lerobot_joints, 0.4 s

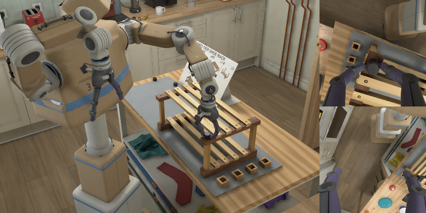R joints 144 28 -99 117 -84 50 88, 284 -202 526, 0 0 -100, 0 100 0, 126, tips 0 -74 146, 0 74 147. L joints 94 4 -114 55 -73 17 137, 483 164 241, 0 0 -100, -99 10 0, 27, tips 0 22 146, 0 -22 146. Torso joints 749. Base. Camera 1010 -966 1161, -47 70 -53, 85 53 -5
{"right_j1.pos": 144.5, "right_j2.pos": 28.4, "right_j3.pos": -99.3, "right_j4.pos": 117.0, "right_j5.pos": -83.7, "right_j6.pos": 50.1, "right_j7.pos": 87.6, "right_grip.pos": 100, "right_thumb_x.pos": 0.0, "right_thumb_y.pos": -74.4, "right_thumb_z.pos": 146.1, "right_index_x.pos": 0.0, "right_index_y.pos": 73.7, "right_index_z.pos": 146.7, "left_j1.pos": 94.5, "left_j2.pos": 3.9, "left_j3.pos": -114.2, "left_j4.pos": 55.0, "left_j5.pos": -72.6, "left_j6.pos": 17.0, "left_j7.pos": 136.8, "left_grip.pos": 22, "left_thumb_x.pos": 0.0, "left_thumb_y.pos": 22.2, "left_thumb_z.pos": 145.8, "left_index_x.pos": 0.0, "left_index_y.pos": -21.7, "left_index_z.pos": 146.1, "t1.pos": 749.5, "forward.pos": 0.0, "left.pos": 0.0, "turn_left.pos": 0.0}

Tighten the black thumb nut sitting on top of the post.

{"right_j1.pos": 144.5, "right_j2.pos": 28.4, "right_j3.pos": -99.3, "right_j4.pos": 117.1, "right_j5.pos": -83.7, "right_j6.pos": 50.1, "right_j7.pos": 87.6, "right_grip.pos": 100, "right_thumb_x.pos": 0.0, "right_thumb_y.pos": -74.4, "right_thumb_z.pos": 146.1, "right_index_x.pos": 0.0, "right_index_y.pos": 73.6, "right_index_z.pos": 146.8, "left_j1.pos": 94.5, "left_j2.pos": 3.9, "left_j3.pos": -114.2, "left_j4.pos": 55.1, "left_j5.pos": -72.6, "left_j6.pos": 17.0, "left_j7.pos": 136.8, "left_grip.pos": 4, "left_thumb_x.pos": 0.0, "left_thumb_y.pos": -12.5, "left_thumb_z.pos": 127.7, "left_index_x.pos": 0.0, "left_index_y.pos": 24.7, "left_index_z.pos": 118.1, "t1.pos": 749.5, "forward.pos": 0.0, "left.pos": 0.0, "turn_left.pos": 0.0}
